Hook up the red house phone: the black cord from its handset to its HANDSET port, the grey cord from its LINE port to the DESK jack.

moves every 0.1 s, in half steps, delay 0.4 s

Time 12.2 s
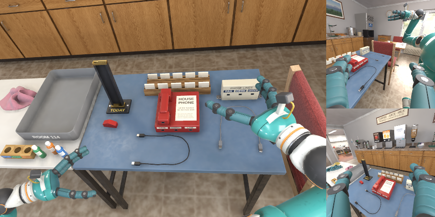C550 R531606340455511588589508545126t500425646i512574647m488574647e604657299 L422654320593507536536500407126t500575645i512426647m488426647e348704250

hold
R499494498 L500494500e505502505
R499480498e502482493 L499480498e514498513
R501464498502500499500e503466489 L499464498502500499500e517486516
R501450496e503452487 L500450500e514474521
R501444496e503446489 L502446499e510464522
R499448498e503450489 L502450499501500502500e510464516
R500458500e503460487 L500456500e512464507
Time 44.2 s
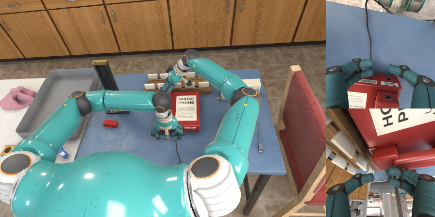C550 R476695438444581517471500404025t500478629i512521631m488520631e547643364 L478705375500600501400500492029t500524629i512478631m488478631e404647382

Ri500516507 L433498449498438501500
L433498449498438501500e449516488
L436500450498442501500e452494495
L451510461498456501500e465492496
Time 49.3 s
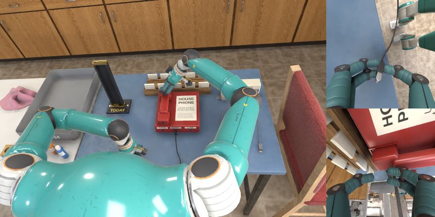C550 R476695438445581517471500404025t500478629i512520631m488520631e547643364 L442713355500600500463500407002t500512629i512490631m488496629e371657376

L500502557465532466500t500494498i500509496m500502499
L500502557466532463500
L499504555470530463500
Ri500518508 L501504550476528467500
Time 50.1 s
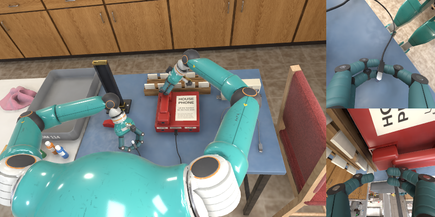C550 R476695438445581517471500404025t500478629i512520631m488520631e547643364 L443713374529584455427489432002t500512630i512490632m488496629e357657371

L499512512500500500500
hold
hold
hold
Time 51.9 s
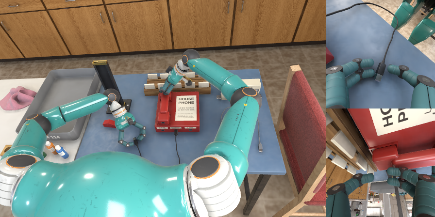C550 R476695438445581517471500404025t500478629i512521631m488520631e547643364 L442717380534579449423492437026t500523630i512479631m488480630e360660370

L493472514513506505500
L496478506526512510500
L501486497539518513500
L507488490545520517500e506462519
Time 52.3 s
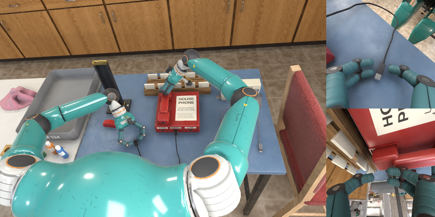C550 R476695438445581517471500404025t500478629i512520631m488520631e547643364 L441715381533580450422493438027t500523630i512479631m488479630e360659371

L508490488547522521500
L508494488545524521500
L507494490538522520500
L506494493530516517500
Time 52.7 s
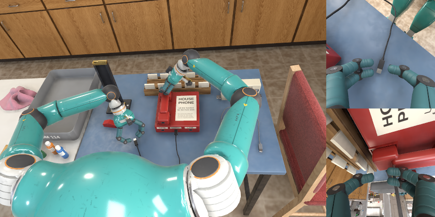C550 R476695438445581517471500404025t500478629i512520631m488520631e547643364 L441712382522591465417500445027t500523630i512479631m488479630e359654373

L505496496520510511500
L503500497510506507500
hold
Ri500517507
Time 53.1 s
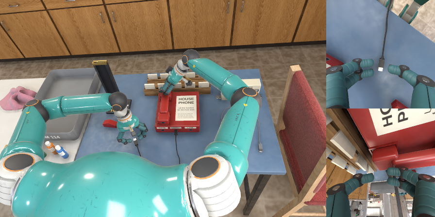C550 R476695438445581517471500404025t500478629i512520631m488520631e547643364 L442710380503600495408501460027t500523630i512479631m488479630e366647378

L500500500500500500500
hold
hold
hold
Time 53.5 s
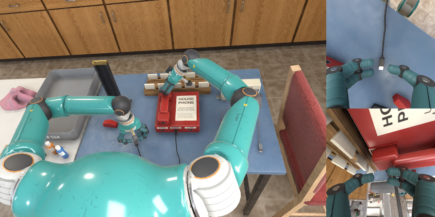C550 R476695438445581517471500404025t500478629i512520631m488520631e547643364 L442710380500600500407500463027t500523630i512479631m488479630e368647379

L497518499500508500500t500498500i500501500
L497534497500516500500
L498542496500516500500t500499500
L499540498500510500500
L500530500
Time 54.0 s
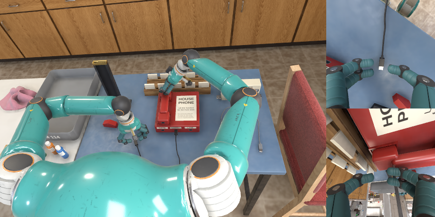C550 R476695438445581517471500404025t500478629i512520631m488520631e547643364 L443710380500600500407500463027t500523630i512479631m488479630e368647379

L500520500
L500510500
hold
hold
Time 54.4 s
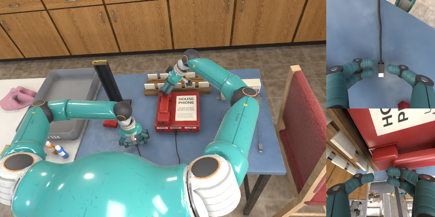C550 R476695438445581517471500404025t500478629i512520631m488520631e547643364 L442718379500600500404500472025t500521630i512479631m488479630e368651378

Lt500495500i500505500m500505500
hold
Li500505500
Lt500497500i500505500m500505500
Li500505500m500505500
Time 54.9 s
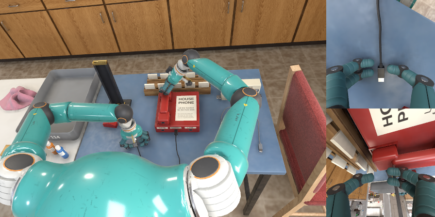C550 R476695438445581517471500404025t500478629i512520631m488520631e547643364 L442720379500600500404500472025t500521630i512480631m488479630e368652377

Lt500497500i500505500m500505500
Lt500497500i500505500m500505500
Lt500501500i500505500m500499500
Li500505500m500499500
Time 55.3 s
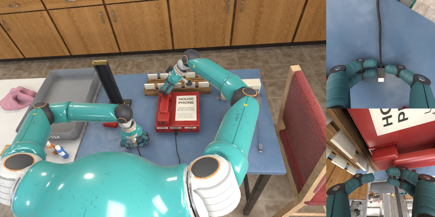C550 R476695438445581517471500404025t500478629i512520631m488520631e547643364 L442720379500600500404500472014t500516630i512486631m488485630e368652377

Lt500498499i500502499m500502499
Lt500493497i500503498m500506498
Lt500490495i500505496m500509496
L500496500t500489494i500507496m500509496
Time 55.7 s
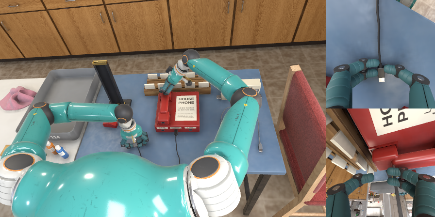C550 R476695438445581517471500404025t500478629i512520631m488520631e547643364 L442720379500600500404500472010t500516630i512490631m488487631e368652377

L500486500i500507496
L501474502m500509496
L501466502i500507496
L501470502
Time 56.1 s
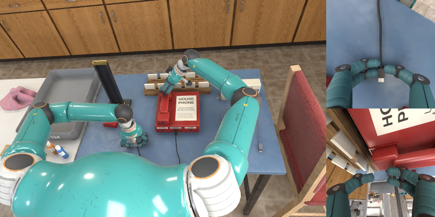C550 R476695438445581517471500404025t500478629i512520631m488520631e547643364 L442720379500600500404500472007t500514629i512492631m488488631e368652377

hold
Ri500518506 L498498501
hold
Ri500518507 L500500500
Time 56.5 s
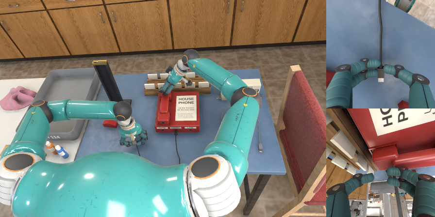C550 R476695438445581517471500404025t500478629i512520631m488520631e547643364 L442714379500600500404500472006t500514629i512492630m488489631e368649378

hold
L513496499500506500500
L533488496500516500500
L560480492500526500500
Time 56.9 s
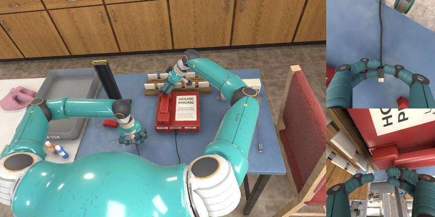C550 R476695438445581517471500404025t500478629i512521631m488520631e547643364 L442713379500600500404500472006t500514629i512492630m488489631e368649378

L581474490501532497500e577484520
L594468488501538497500
L597466487502540499500
L586472496502536499500
